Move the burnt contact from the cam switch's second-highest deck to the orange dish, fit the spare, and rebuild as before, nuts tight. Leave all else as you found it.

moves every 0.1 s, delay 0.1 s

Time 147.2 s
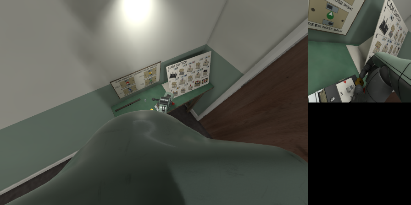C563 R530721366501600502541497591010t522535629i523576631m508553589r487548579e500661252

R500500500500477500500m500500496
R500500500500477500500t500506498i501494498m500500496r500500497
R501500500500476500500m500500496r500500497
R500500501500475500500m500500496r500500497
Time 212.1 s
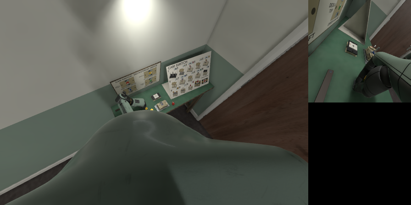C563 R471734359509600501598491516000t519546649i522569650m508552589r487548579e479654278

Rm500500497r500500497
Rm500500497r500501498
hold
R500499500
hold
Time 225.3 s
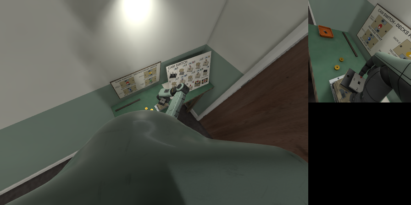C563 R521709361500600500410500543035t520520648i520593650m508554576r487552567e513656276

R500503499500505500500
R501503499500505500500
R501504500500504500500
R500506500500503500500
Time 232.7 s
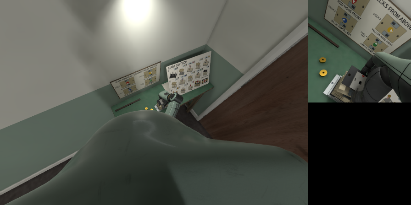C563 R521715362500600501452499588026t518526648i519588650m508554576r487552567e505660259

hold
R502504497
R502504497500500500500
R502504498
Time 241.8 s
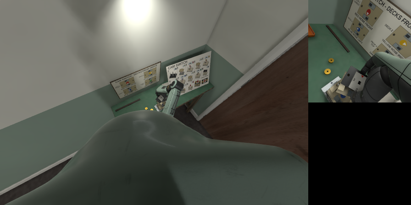C563 R518708368505599490426510566027t519524649i520587650m508554576r487552567e511655277

R494502513501509500500
R494503513500509500500
R494503513500509500500
R494503514501509500500
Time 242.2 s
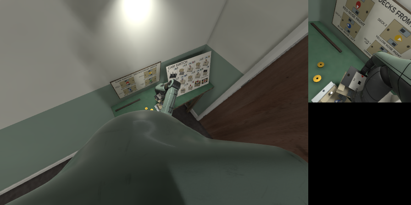C563 R515710374503599489436510576027t519524649i520587650m508554576r487552567e510655279

R493504514501509500500
R494505514501509500500
R494507514501509500500
R494509514501509500500
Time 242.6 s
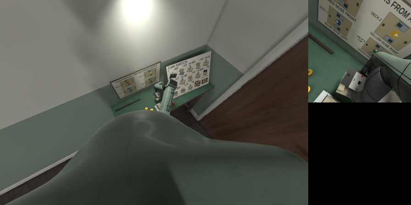C563 R512712381502599489447510585027t519524649i520587650m508554576r487552567e508654281

R495514514500509499500
R494517514500509500500
R495519512501507500500
R496520510501505500500
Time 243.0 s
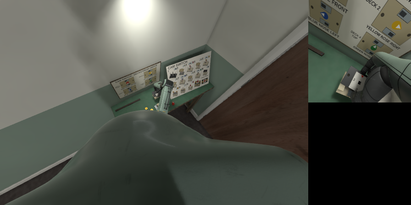C563 R510719387500599489460511591027t519524649i520587650m508554576r487552567e507653284

R498519506501504500500
R500517502
R500516500
R500514500
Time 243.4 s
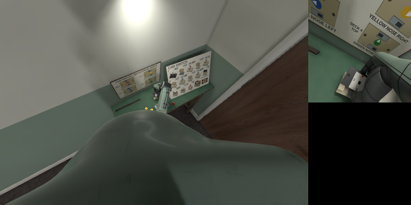C563 R509727389500599489464510593027t519524649i520587650m508554576r487552567e507652286

R500511500
R500508500
R500506500
R500505499
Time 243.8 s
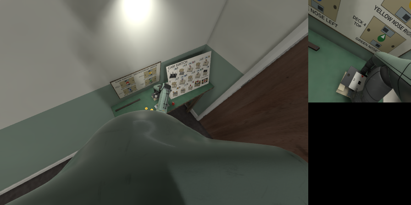C563 R509732389500599489464510593027t519524649i520587650m508554576r487552567e507652287

R500503500
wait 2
Rt501513498i501489498
Rt501505499i500496499m500499503r500499503
Rt500491501i499510501m500500507r500497508
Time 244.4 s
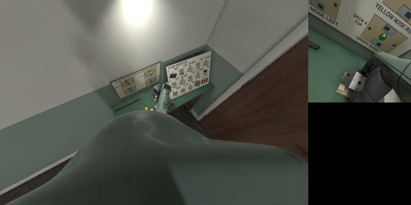C563 R509733389500599489464510593027t519524649i520587650m508554576r487552567e507652288

Rt500482500i499520500m500499511r500499508
R500501499t500480500i499520500m500499509r500498508
Rt500483499m500499506r500499505
Rt500489499i500503500
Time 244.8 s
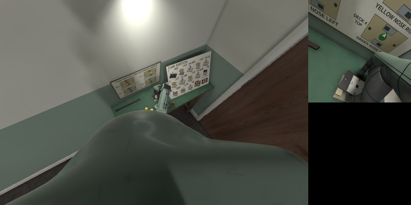C563 R509733389500599489464510593050t519509649i519604650m508553587r487550576e507652288

hold
Rt500501500
Rt500505500
hold
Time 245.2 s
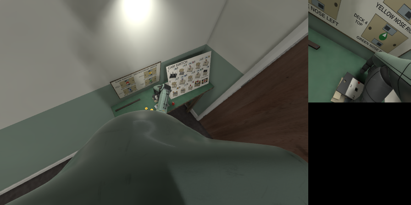C563 R509733389500599490464510593061t519499648i519608650m508552589r487549579e507652288

hold
hold
hold
R500500501501500500500
R499499502502500500500
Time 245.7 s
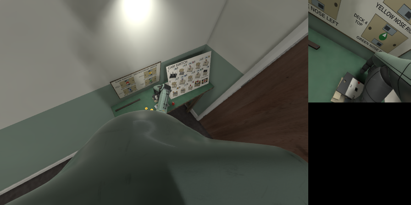C563 R509733389500599490464509593057t519504648i519608650m508552589r487549579e507652288

R498499502503500500500
R497498503504500500500
R497498505504500500500
R497498505504500500500
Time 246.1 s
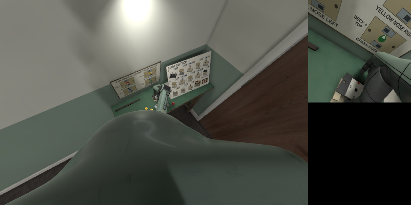C563 R508733391500600495464505593057t519504648i519608650m508552589r487549579e507652286

R497498505504500500500
R497498504503500500500
R498498502502500500500
R499497500
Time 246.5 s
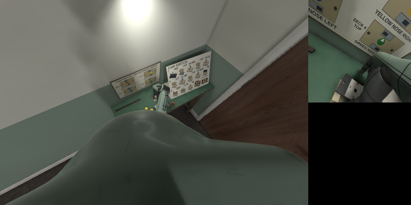C563 R507732393500600500464500593057t519504648i519608650m508552589r487549579e506653285

R500494499
R500493499
R501496500
R500499500
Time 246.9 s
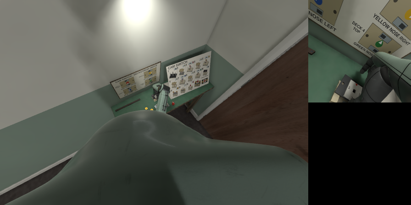C563 R507730393500600500464500593057t519504648i519608650m508552589r487549579e506653284

hold
hold
R501500499t500503500i500499500
R501500498t500507500i500495500
R501500497500499500500t500510500i500492500
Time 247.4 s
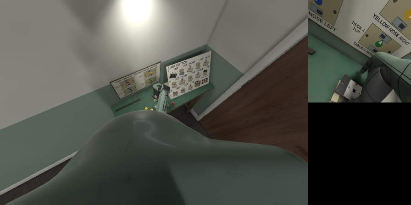C563 R507730392500600500464500593055t519506648i519607650m508552589r487549579e506653284

R502500496500498500500t500511500i500490500
R502500496t500511500i500490500
R502500496500499500500t500510500i500489500
R502500495500498500500t500501500i500497500
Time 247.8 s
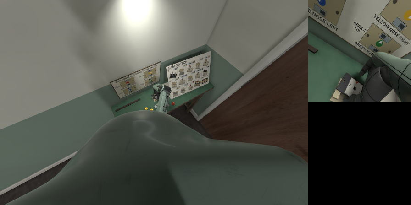C563 R508729391500600500462500592035t519519648i519595650m508552589r487549579e506654283

R502501495t500505500i501493499m500500498r500500498
R501501496501499500500t500499500i500498500m500500501r500500501
R501500497t500499500i500499500r500500501
R501500499500499500500t500504500i500495500m499500500r500499500
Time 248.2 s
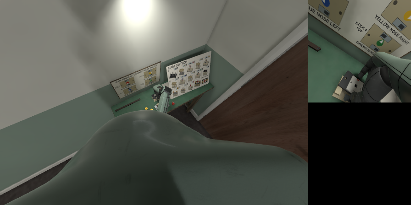C563 R508730389500600501460499592029t519522648i520589650m508552589r487549579e506655281

R500501500t500501500i500499500m499500500r500499500
Rt500502500i500498500r500499500
Ri500502500r500500501
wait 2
Rt500503500i500496500
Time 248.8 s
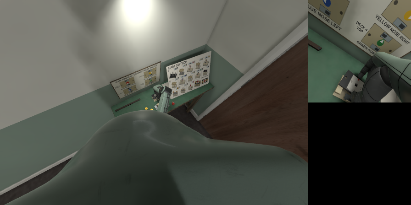C563 R509730389500600501459499591028t519523648i520588650m507552589r487548580e507655281

Rt500505500
Ri500496500
Rt500504500i500495500
Rt500503500i500495500
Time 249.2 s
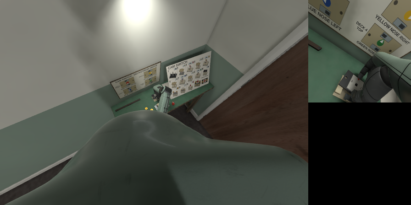C563 R509730389500600501459499591021t519528648i520585650m507552589r487548580e506655281

Rt500503500i500498500
Ri500497499r500500499
Rt501506499i501493499m501500497r500500497
Rt501507498i501492498m501500496r500500496
Rm500500496r500500496
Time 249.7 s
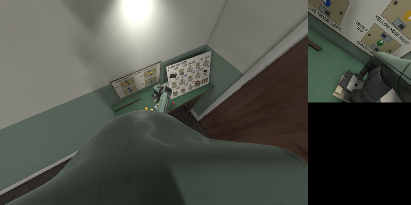C563 R509730389500600501459499591016t520531648i521580650m508552588r487548579e506655281

Rt500504499i500495499m500500496r500500496
Rm500500496r500500497
Rm500500496r500500497
Rm500500496r500501497
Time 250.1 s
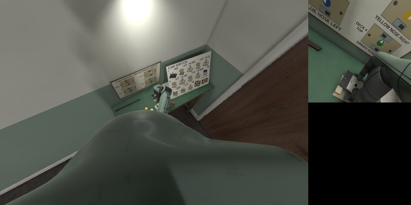C563 R509730389500600501459499591013t520533648i521577649m508552583r487548574e507655281

R500500500
R500499500m500500497r500501497
hold
R500498500m500501498r500501498
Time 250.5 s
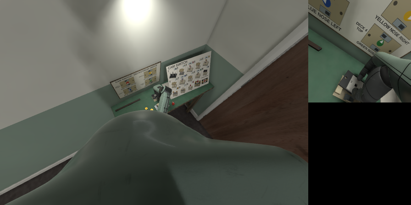C563 R509730389500600501459499591013t520533648i521577649m508552578r487549570e506655281

R500496500
R498494499m500502499r500502499
R495492497m500501499
R488494493500498500500
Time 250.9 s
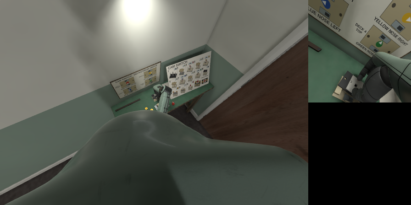C563 R508728389500600501459499591013t520533648i521577649m508553576r487550568e506655280

R481499489500497500500
R475501485500496500500
R470500483500495501500
R469500482500495501500
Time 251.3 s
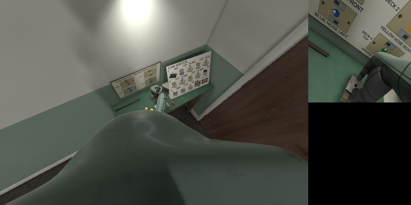C563 R500727384500600501455499590014t520533648i521577649m508554576r487551568e503657275

R470501482499495500500
R474504485499496500500
R480507488500497501500
R488511493500498501500
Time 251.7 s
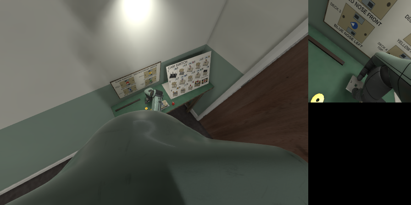C563 R487727377500600501449500586014t520533648i521577649m508554576r487551568e500659268

R495515497
R499513500
R500509500
R500504500
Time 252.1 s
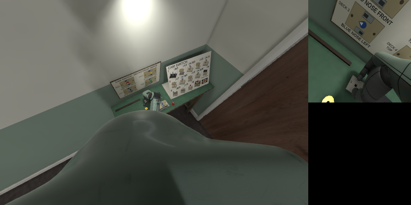C563 R484733375500600501448499585014t520533648i521577649m508554576r487551568e499659267

hold
hold
Rt500503500i500498500m500500501
Rt500495500i500506500m500500502r500498505
Rt500487501i499515501m500499507r500499506
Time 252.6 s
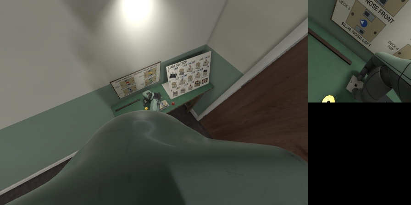C563 R484734375499600501448499585014t520533648i521577650m508554576r487551568e500659267

Rt500484501i499518501m500499512r500497509
Rt499487500i499512500r500498508
Rt500494500m500500506
Rt500498500
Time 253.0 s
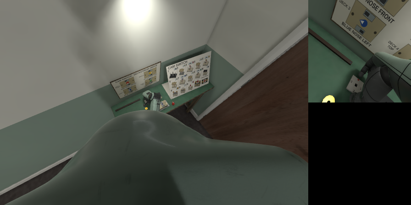C563 R484734375499600501448499585036t520518649i520594650m508553587r487548578e500659267

hold
hold
R500499500500499500500
hold
hold
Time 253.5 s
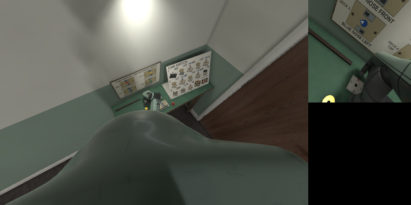C563 R484734375499600501447499585039t520516649i519595650m508553589r487548580e500659267

R501496500500501500500
R501488501
R505484504499501499500
R514487509498503499500
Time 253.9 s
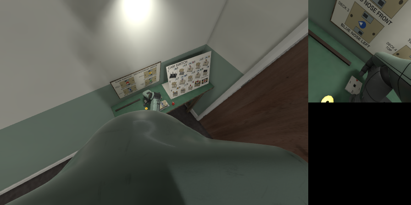C563 R484731375499600501448499585039t520516649i519595650m508553589r487548580e500659267

R524493516497505499500
R531497521496506498500
R534498524496507497500
R535499523496508497500
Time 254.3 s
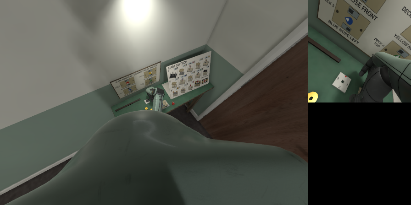C563 R494728381501600497454504589039t520516649i519595650m508553589r487548580e502657274

R529500519497506498500
R521502514498504498500
R511503508499503499500
R504501503
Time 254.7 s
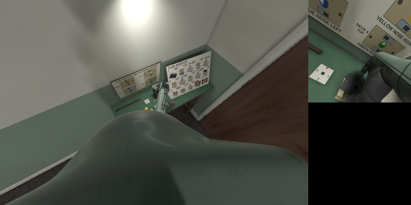C563 R507728389503600491462510592039t520516649i519595650m508553589r487548580e505653285

R501500500500500499500
hold
hold
R499506499
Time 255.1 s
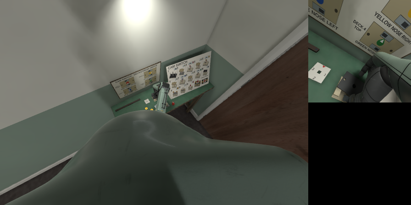C563 R508728390504599490463510592039t520516649i519595650m508553589r487548580e506652286

R500511499
R501509497
R502504495
R503502494
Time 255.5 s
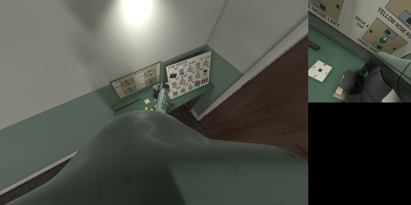C563 R508732389504599490463510592039t520516649i519595650m508553589r487548580e506652286

R503500494
R502500493
R502500494
hold
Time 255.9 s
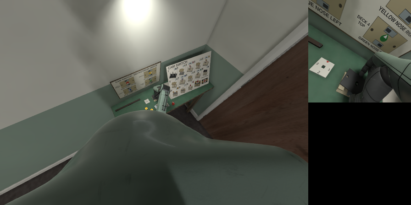C563 R509732387504599491463510592039t520516649i519596650m508553589r487548580e506654283

R500500499
hold
hold
R500501499503501502500
R501501498506502503500
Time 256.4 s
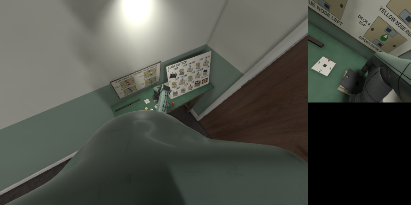C563 R510732386504600491463509593039t520516649i519596650m508553589r487548580e506654282

R501501498507502503500
R500500499507501502500
R500501499504501501500
hold
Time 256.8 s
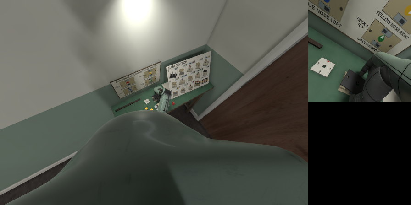C563 R510732386500600501465499594039t520516649i519596650m508553589r487548580e506656277

hold
hold
R500500499500499500500t500502500i500498500
Rt500506500i500495500
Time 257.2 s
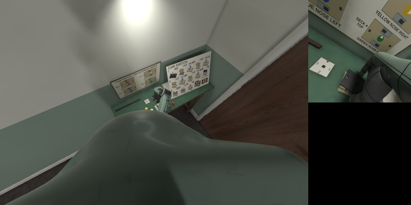C563 R510732386500600501466499594039t520516649i519596650m508553589r487548580e506656276

hold
Ri500495500
Rt500501500i500498500
Rt500505499i501495499m500500498r500501498
Rt500507499i501493499m500500496r500500496
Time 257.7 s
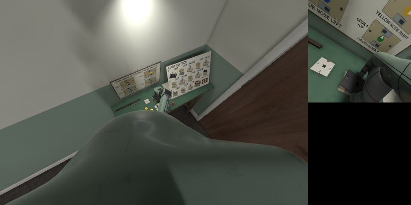C563 R510732385500600501465499594033t519520649i519592650m508553589r487548580e506656276

hold
Rt501508499i501492499m500500496r500500496
Rm500500496r500500497
Rm500500496r500500497
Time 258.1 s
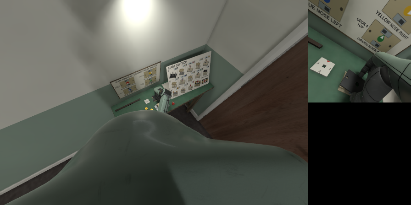C563 R510732385500600501465499594031t520521648i520591650m508553584r487548575e506656276

R500500500m500500496r500501497
R500499500t500506500i500494500m500500496r500501497
R500497500
R500496500m500501499r500501498
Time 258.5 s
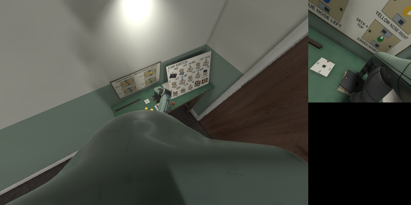C563 R510732385500600501465499594030t520522649i519590650m508553579r487549571e506656276

R500496500t501507499i501494499
R500496500t500507499i501494499r500501500
R500496501t500506499i501494499r500501500
R500497500m500500499r500501499
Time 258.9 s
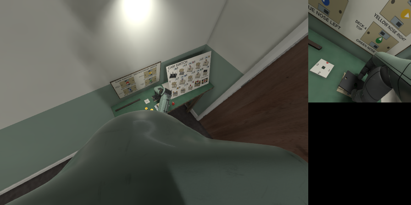C563 R510730385500600501465499594018t520530648i520582649m508554578r487550570e506656276

Rt499498501i499502501m499499511r500498510
Rt500500501i500500501
Rt500502501
Rt500504500i500497500
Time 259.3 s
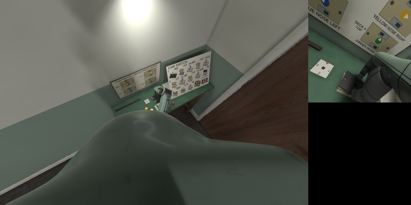C563 R510729385500600501465499594017t520531648i520581650m508552588r487548579e506656276

Rt500505500i500497500m500500501
Rt500504500i500497500
Rt500504500i500497500
Rt499503500i500497500
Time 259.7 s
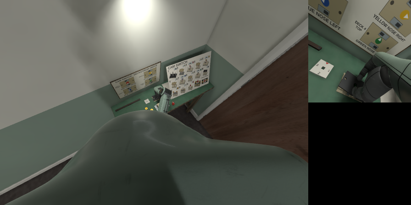C563 R510729385500600501465499594009t520536649i521578650m508552589r487548580e506656276

Rt499504500i500497500
Rt500504500i500496500
Rt500504500i500496500
Rt500504500i500496500
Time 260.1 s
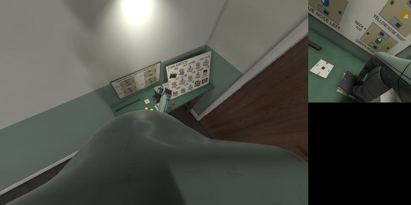C563 R510729385500600501465499594003t519541649i521574650m508552589r487548580e506656276

Rt500504500i500496500
Rt500504500i500496500
Rt500504500i500496500
Rt500504500i501496500
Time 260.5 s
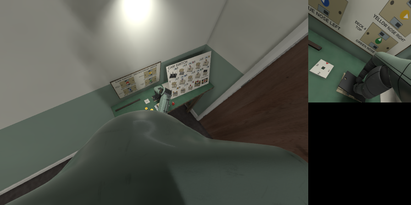C563 R510729385500600501465499594000t520546649i522569650m508552589r487548580e506656276

Rt500494500i500504500
Rt500489500i499508500
Rt500486500i498512500
Rt500488500i498512500
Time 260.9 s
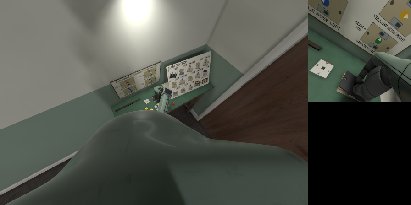C563 R510729385500600501465499594004t520540649i521573650m508552589r487548580e506656276

Rt500489500i499511500
Rt500490500i499510500
Rt500493500i499507500
hold
